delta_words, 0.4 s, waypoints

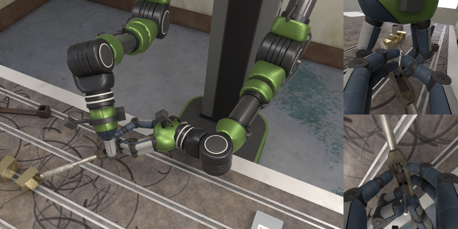R -148 621 443, 0 100 1, -27 -1 96, 22, tips 0 -20 144, 12 17 146, -12 21 146. L -127 587 451, -99 11 -3, -3 0 100, 1, tips 0 9 145, 12 -10 146, -12 -10 146. Camera 1533, 0 75 67, 100 0 0

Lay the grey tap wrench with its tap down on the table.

R up 2 tipaway 0 close 15t500528487i500475488m500476489 L down 7 away 1 tipaway 0 close 1t500495498i500504498m500505498
